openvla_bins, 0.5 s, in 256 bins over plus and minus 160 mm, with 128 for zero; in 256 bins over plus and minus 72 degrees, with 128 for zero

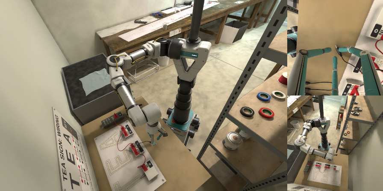R 70 279 823, 11 69 72, -95 28 -12, 26, tips 0 -19 200, 17 10 200, -17 10 200. Base. Camera 835, -11 -69 -72

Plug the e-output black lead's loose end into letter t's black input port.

124 131 126 122 93 92 39 128 128 128 128 128 128 128 128 128 128 128 128
